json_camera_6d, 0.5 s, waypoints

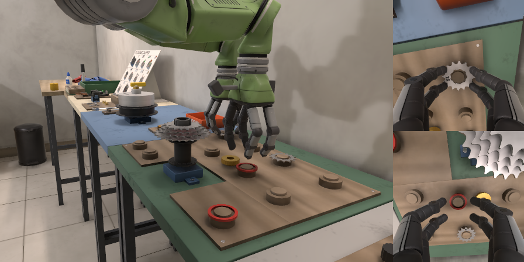R 105 32 607, -2 97 25, -41 -23 88, 44, tips 19 -30 146, 18 30 147, -18 30 146, -18 -30 146. L 87 -7 885, 0 97 25, 96 -7 29, 42, tips 19 28 147, 18 -30 147, -18 -30 147, -18 30 147. Base. Camera 245, 1 -97 -25
{"right": {"position": [0.105, 0.032, 0.607], "rotation": [-0.911, 0.088, -0.403, -0.412, -0.233, 0.881], "gripper": 0.044, "thumb": [0.019, -0.030, 0.146], "index": [0.018, 0.030, 0.147], "middle": [-0.018, 0.030, 0.146], "ring": [-0.018, -0.030, 0.146]}, "left": {"position": [0.087, -0.007, 0.885], "rotation": [-0.295, -0.243, 0.924, 0.956, -0.071, 0.286], "gripper": 0.042, "thumb": [0.019, 0.028, 0.147], "index": [0.018, -0.030, 0.147], "middle": [-0.018, -0.030, 0.147], "ring": [-0.018, 0.030, 0.147]}, "base": [0.000, 0.000, 0.000]}

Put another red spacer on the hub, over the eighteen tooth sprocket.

{"right": {"position": [0.106, 0.053, 0.612], "rotation": [-0.911, 0.089, -0.403, -0.412, -0.232, 0.881], "gripper": 0.045, "thumb": [0.019, -0.030, 0.146], "index": [0.018, 0.031, 0.147], "middle": [-0.018, 0.031, 0.146], "ring": [-0.018, -0.031, 0.146]}, "left": {"position": [0.086, -0.005, 0.885], "rotation": [-0.295, -0.243, 0.924, 0.956, -0.067, 0.287], "gripper": 0.027, "thumb": [0.018, 0.016, 0.144], "index": [0.018, -0.012, 0.142], "middle": [-0.018, -0.012, 0.142], "ring": [-0.018, 0.011, 0.142]}, "base": [0.000, 0.000, 0.000]}
